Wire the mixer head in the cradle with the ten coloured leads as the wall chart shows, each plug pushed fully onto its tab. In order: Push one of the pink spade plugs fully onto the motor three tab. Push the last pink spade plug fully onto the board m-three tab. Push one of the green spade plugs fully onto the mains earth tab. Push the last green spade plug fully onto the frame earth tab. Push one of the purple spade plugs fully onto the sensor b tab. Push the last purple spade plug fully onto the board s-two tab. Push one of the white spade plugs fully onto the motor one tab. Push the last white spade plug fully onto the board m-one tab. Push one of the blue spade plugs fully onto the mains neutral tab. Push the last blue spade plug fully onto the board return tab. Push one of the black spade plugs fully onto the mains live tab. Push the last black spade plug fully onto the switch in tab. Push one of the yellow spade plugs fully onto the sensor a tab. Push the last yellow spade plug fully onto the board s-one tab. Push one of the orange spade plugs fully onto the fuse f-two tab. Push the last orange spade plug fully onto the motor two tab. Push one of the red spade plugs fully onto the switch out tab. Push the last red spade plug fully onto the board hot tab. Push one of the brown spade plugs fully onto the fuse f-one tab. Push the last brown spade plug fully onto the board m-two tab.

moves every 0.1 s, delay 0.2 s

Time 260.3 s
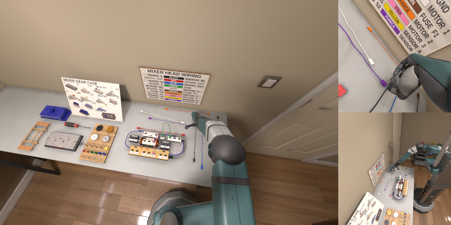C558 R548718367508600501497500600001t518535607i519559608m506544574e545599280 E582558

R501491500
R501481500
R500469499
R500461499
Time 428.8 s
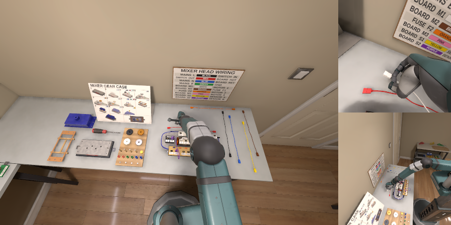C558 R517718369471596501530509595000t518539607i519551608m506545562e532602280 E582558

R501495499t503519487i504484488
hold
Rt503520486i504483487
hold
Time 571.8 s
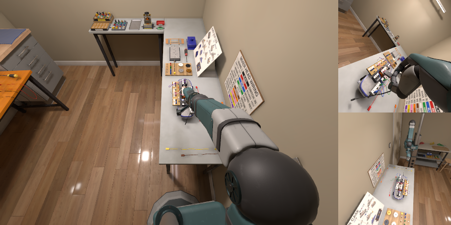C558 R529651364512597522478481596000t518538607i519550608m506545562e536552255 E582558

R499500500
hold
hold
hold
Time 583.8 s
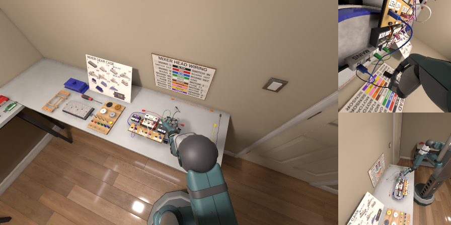C558 R509688359541523588409506541000t518538608i519550609m506545562e521586274 E582558

hold
hold
hold
hold
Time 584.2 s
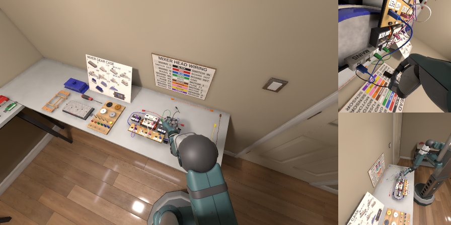C558 R509688359541523588409506541000t518538608i519550609m506545562e521586274 E582558

hold
hold
hold
hold
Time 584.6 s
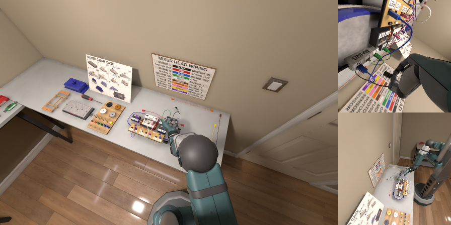C558 R509688359541523588409506541000t518538608i519550609m506545562e521586274 E582558

hold
hold
hold
hold
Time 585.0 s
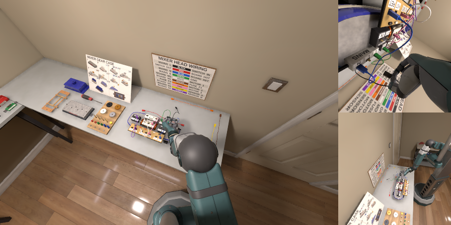C558 R509688359541523588409506541000t518538608i519550609m506545562e521586274 E582558

hold
hold
hold
hold
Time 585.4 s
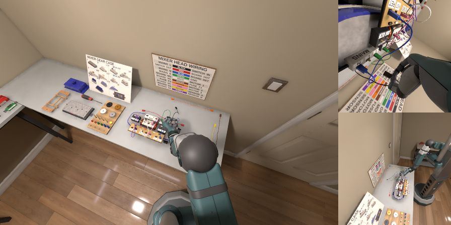C558 R509688359541523588409506541000t518538608i519550609m506545562e521586274 E582558

hold
hold
hold
hold
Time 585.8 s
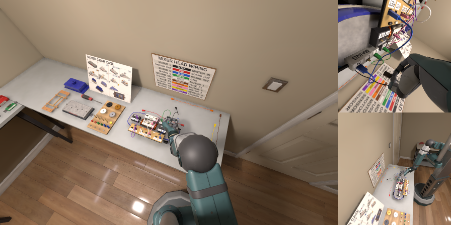C558 R509688359541523588409506541000t518538608i519550609m506545562e521586274 E582558

hold
hold
hold
hold
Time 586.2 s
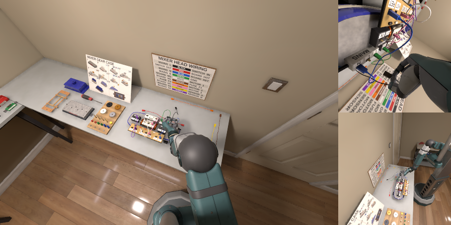C558 R509688359541523588409506541000t518538608i519550609m506545562e521586274 E582558

hold
hold
hold
hold
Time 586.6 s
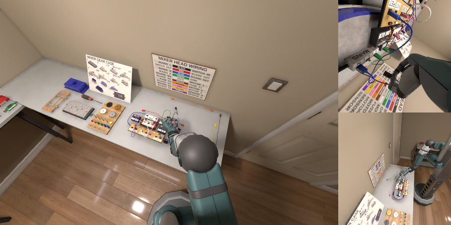C558 R509688359541523588409506541000t518538608i519550609m506545562e521586274 E582558

hold
hold
hold
hold
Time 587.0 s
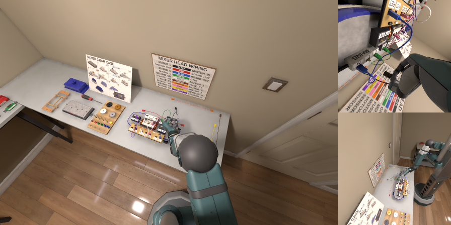C558 R509688359541523588409506541000t518538608i519550609m506545562e521586274 E582558

hold
hold
hold
R500503500498500501500
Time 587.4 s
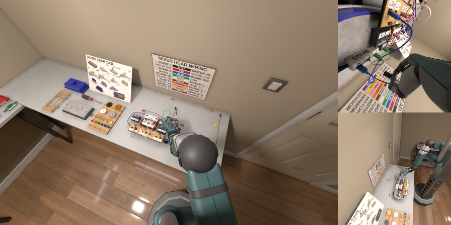C558 R509688359541523588409506541000t518538608i519550609m506545562e521586274 E582558

R500508500496501503500
R500512499494501504500
R500515499492502505500
R499516499493502504500
R499516499495501503500
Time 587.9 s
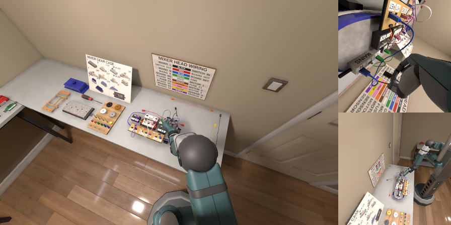C558 R509692359541530586409505542000t518538608i519550609m506545562e521587275 E582558

R500513500
R500511500
R500509499
R500507499500500501500
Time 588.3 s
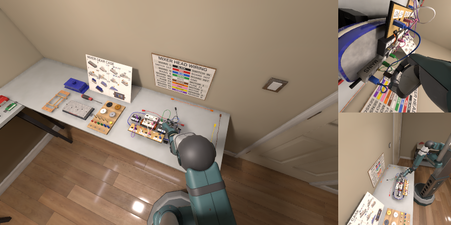C558 R509698359541537583410504543000t518538608i519550609m506545562e521590276 E582558

R500506500
R500505500500500500500
Rt502517489i503485488
Rt502519487i504483486
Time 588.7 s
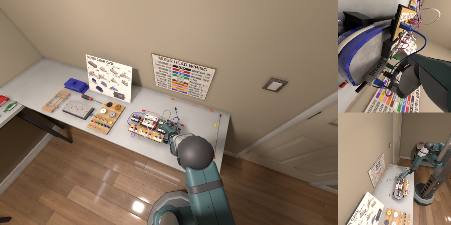C558 R509701359541537583410503543000t518538608i519550609m506545562e521593276 E582558

Rt503522484i505481483
Rt503524482i505479481
Rt504526479i506477478
Rt505528477i507475476
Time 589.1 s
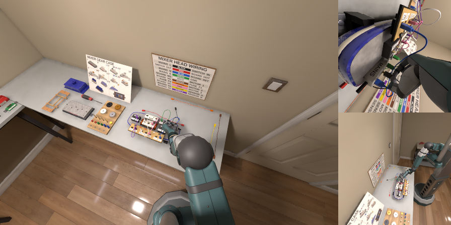C558 R509701359541537583410504543000t518538607i519550608m506545562e521593277 E582558

hold
R500504500
R500506499
R500507499
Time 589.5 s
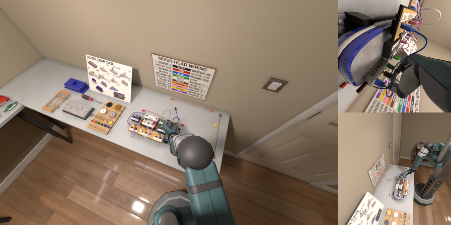C558 R509701359541537583410504543000t518539607i519550608m506545562e521594277 E582558

R501509499
R501511500
R501512500
R500513499
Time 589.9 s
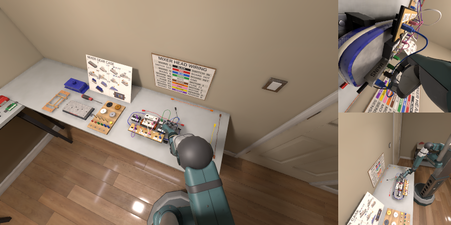C558 R509702359541537583410503543000t518539607i519550608m506545562e521594277 E582558

hold
hold
hold
hold
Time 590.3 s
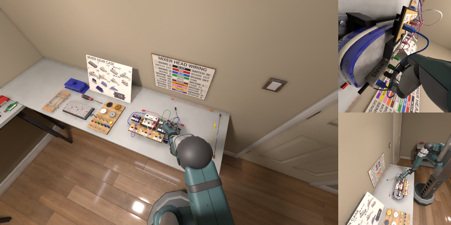C558 R509703359541537583410503543000t518539607i519550608m506545562e520595278 E582558

R501511499
R501513499
R501514499
R501513499
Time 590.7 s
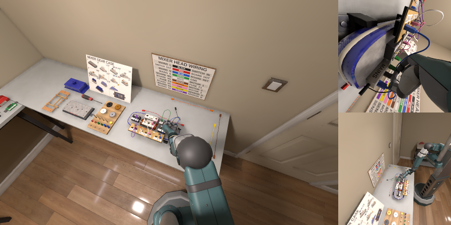C558 R509703360541537583410503543000t518539607i519550608m506545562e520596278 E582558

R501509499
R501504499
R501500500
R501498500
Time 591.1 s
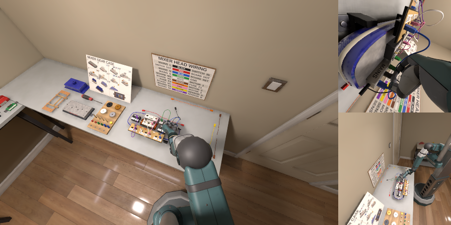C558 R509703360541537583410503543000t518539607i519550608m506545562e520596278 E582558

R500497500
Rt504527479i506477478
R500499500t503523482i505479481
R500500500t504525481i506478480
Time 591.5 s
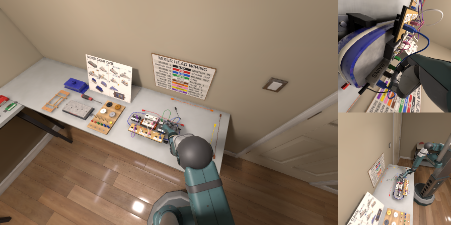C558 R509703359541538583410504543000t518539607i519550608m506545562e521594277 E582558

Rt504527478i506476477
Rt505528477i507476476
hold
R500500499
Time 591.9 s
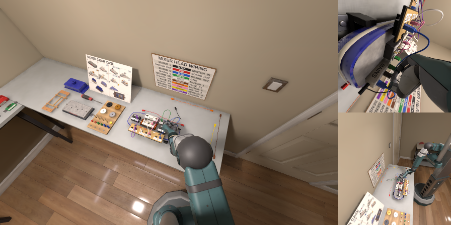C558 R509703359541537583410504543000t518539607i519550608m506545562e521594277 E582558

hold
hold
hold
hold
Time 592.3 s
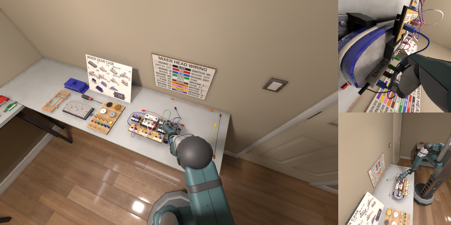C558 R509703359541537583410504543000t518539607i519550608m506545562e521594277 E582558

hold
R500500500t504526479i506478478m500500501
Rt502515489i503489489m500501503
Rt500499498i500506497m500499506
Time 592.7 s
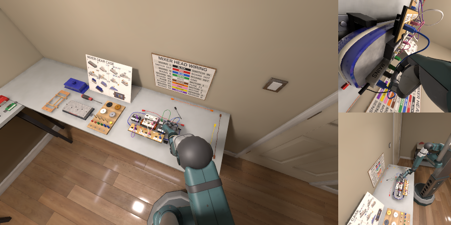C558 R509703359541537583410504543000t518539607i519550608m506545562e521594277 E582558

Rt500492500i499513500m500498509
Rt500490500i498514500m500499505
Rt500490500i498514502
Rt500497500i498512502m500500502
